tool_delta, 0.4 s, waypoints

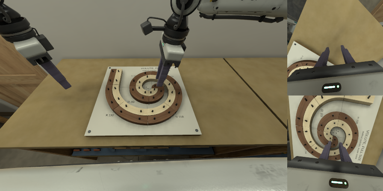R 69 295 306, -10 99 1, 0 -1 100, 34. L -324 275 279, 0 100 0, -71 0 70, 50. Base. Head -2 53. Camera 367, 0 80 60, 100 0 0

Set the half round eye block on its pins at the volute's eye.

R465499477500498500516 B500500500
